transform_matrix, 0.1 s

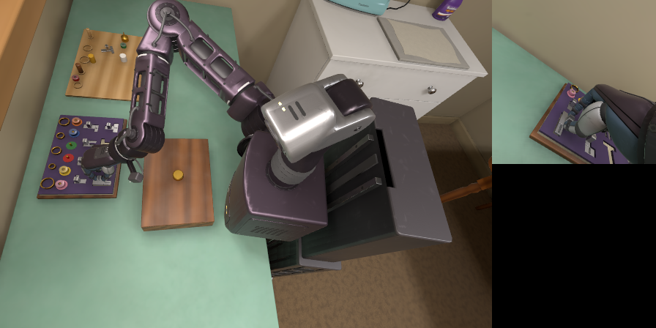R 447 -30 843, 14 15 -98, 98 14 17, 1, tips 13 29 105, 14 48 106, 5 37 59, -9 34 53, -18 33 47. Base. Camera 195 201 1490, -16 -47 -87, -97 -9 23
matrix: -0.160 0.977 0.145 0.447 0.979 0.138 0.150 -0.030 0.127 0.166 -0.978 0.843; gripper: 0.001; thumb: 0.013 0.029 0.105; index: 0.014 0.048 0.106; middle: 0.005 0.037 0.059; ring: -0.009 0.034 0.053; little: -0.018 0.033 0.047
base: 0.000 0.000 0.000

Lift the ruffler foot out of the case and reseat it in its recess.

matrix: -0.170 0.971 0.168 0.446 0.972 0.136 0.193 -0.029 0.164 0.196 -0.967 0.843; gripper: 0.000; thumb: 0.013 0.032 0.104; index: 0.013 0.045 0.104; middle: 0.005 0.037 0.060; ring: -0.009 0.035 0.052; little: -0.017 0.033 0.047
